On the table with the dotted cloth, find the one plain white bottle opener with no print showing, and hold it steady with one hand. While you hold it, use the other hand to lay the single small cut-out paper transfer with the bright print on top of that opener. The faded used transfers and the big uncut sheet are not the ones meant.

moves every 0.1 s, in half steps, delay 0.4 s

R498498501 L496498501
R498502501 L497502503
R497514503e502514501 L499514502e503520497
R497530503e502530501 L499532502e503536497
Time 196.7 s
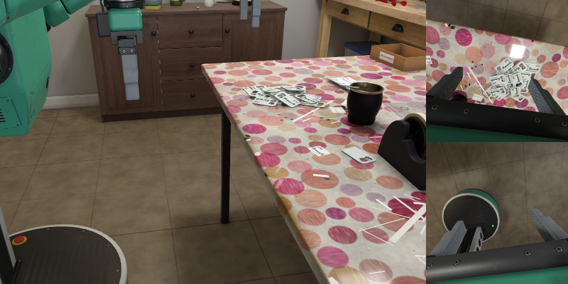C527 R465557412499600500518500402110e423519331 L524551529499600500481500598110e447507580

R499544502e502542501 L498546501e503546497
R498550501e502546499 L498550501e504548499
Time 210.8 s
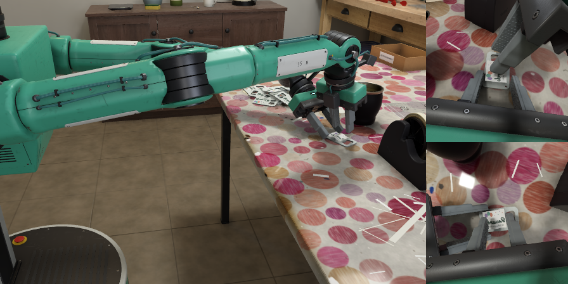C527 R582606476523596518561500421031e485556425 L578613483546556431417500445045e464579551

hold
hold
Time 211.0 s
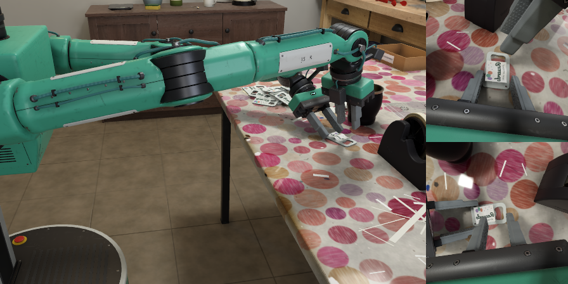C527 R583602470523596518561500421031e485554423 L578613483546556431417500445045e464579551

hold
hold
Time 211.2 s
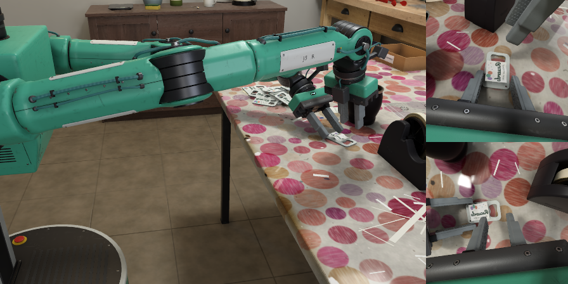C527 R583601468523596518561500421031e485553421 L578613483546556431417500445045e464579551

R490492495e499494498 L496498501500500500517
R486486487e495484483 L496498501500500500521
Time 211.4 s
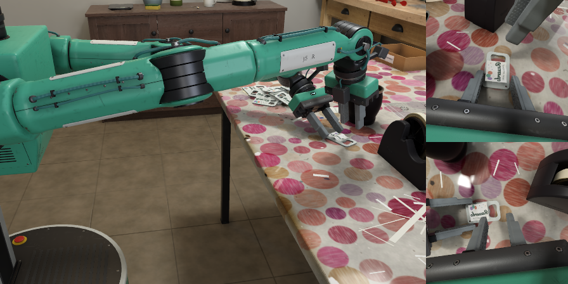C527 R583601468523596518561500421031e485554421 L578613483546556431417500445045e464579551

R479478479 L497496503
R474476476 L497492503
R473472472 L493478506
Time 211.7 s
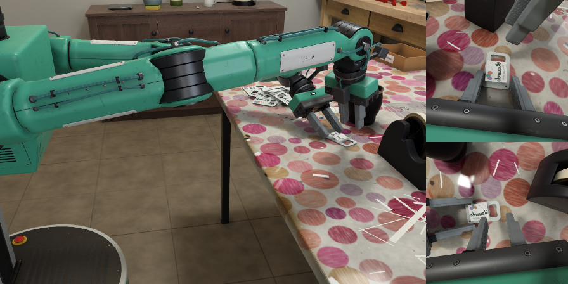C527 R583601468523596518561500421031e484553420 L578613483546556431417500445056e464579551

R473472472 L484460511e497472526
R476472474 L464446519e492462565
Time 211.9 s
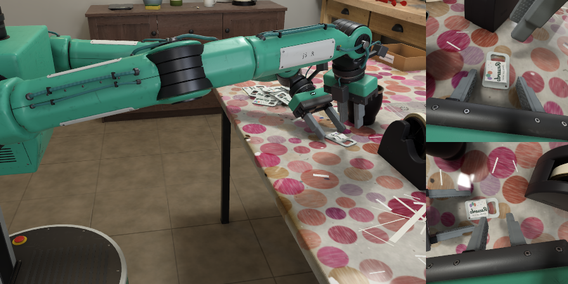C527 R581599466523596518561500421031e484550416 L578613483546556431417500445066e464579551

R477476479 L445442524
R481480485 L429442529500500500500
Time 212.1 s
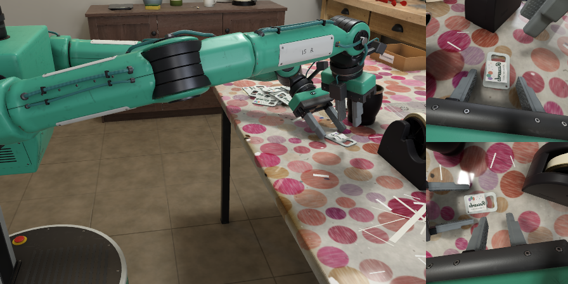C527 R579596463523596518561500421031e483547410 L577612483546556431417500445066e464578552

R487488489 L427448527
L440458522
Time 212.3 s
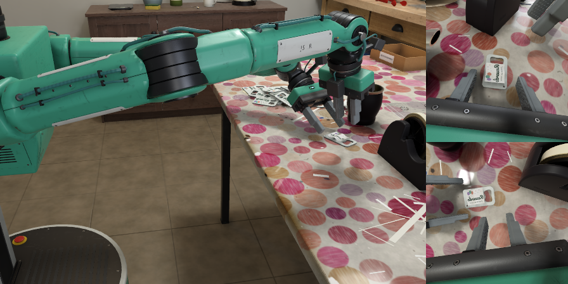C527 R577594460523596518561500421031e482546407 L576608484546556431417500445066e463576554

R496496499 L456470515
L475484507
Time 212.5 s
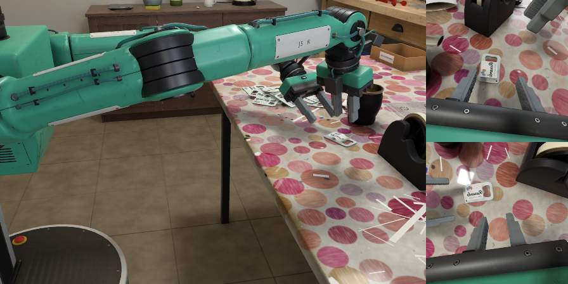C527 R575592458523596518561500421031e481544403 L570602487546556431417500444066e462571565

hold
R498498501
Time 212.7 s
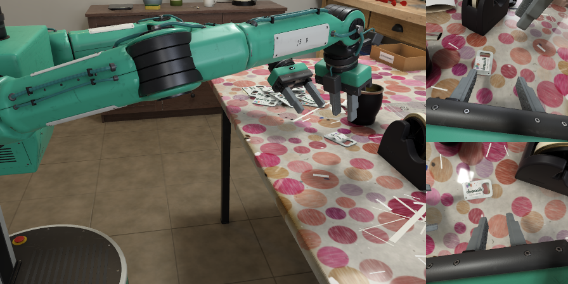C527 R574591457523596518561500421031e480543401 L561596490547556431417500444066e457564579

hold
hold
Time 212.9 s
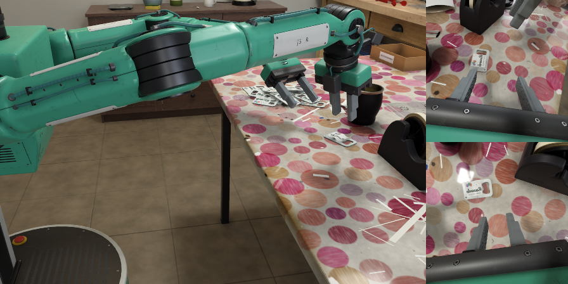C527 R574591457523596518561500421031e480543401 L558594491546556431417500444066e455563582

hold
hold
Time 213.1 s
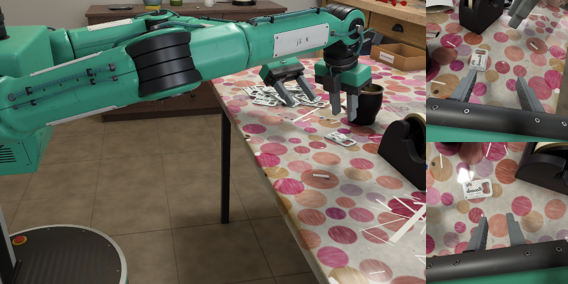C527 R574591457523596518561500421031e480543401 L558594491546556431417500444066e455563582

hold
hold
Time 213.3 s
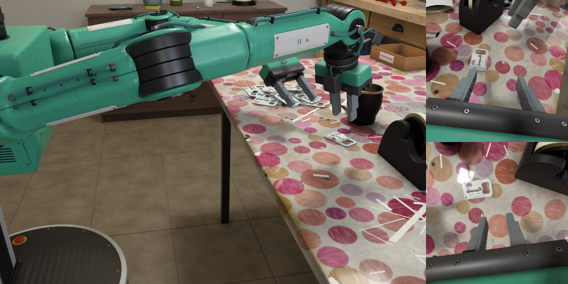C527 R574591457523596518561500421031e480543401 L558594491546556431417500444066e455563581

hold
hold
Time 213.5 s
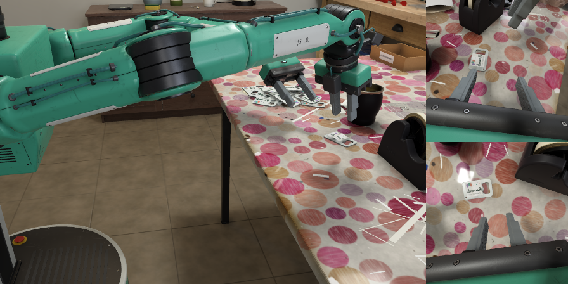C527 R574591457523596518561500421031e480543401 L558594491546556431417500444066e455563581

hold
hold
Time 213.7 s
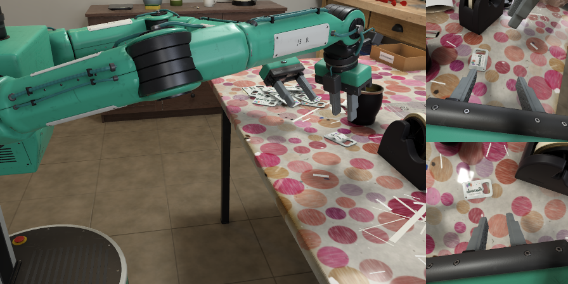C527 R574591457523596518561500421031e480543401 L558594491546556431417500444066e455563581

hold
hold
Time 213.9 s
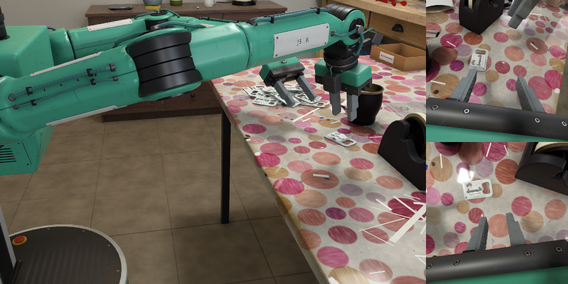C527 R574591457523596518561500421031e480543401 L558594491546556431417500444066e455563581

done
